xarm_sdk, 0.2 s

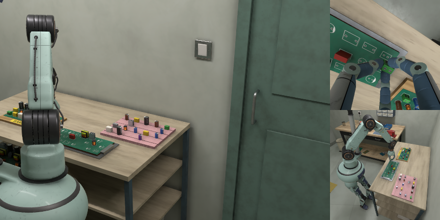R 352 320 64, 0 0 -100, 1 100 0, 11, tips 0 -12 146, 13 7 146, -12 8 146. Base. Camera -924 -955 918, 81 43 -40, 47 -88 1
arm.set_servo_cartesian([351.5, 319.7, 63.9, 179.8, -0.1, 179.5])
arm.set_gripper_position(67)
arm.move_thumb(0.0, -11.5, 146.0)
arm.move_index(12.7, 6.9, 146.0)
arm.move_middle(-12.5, 7.9, 145.6)
base.move(0.0, 0.0, 0.0)

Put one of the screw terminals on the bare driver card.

arm.set_servo_cartesian([351.4, 317.4, 53.9, 180.2, -0.3, 179.5])
arm.set_gripper_position(2)
arm.move_thumb(0.0, -5.5, 142.7)
arm.move_index(0.7, 1.9, 140.0)
arm.move_middle(-1.9, 3.3, 140.6)
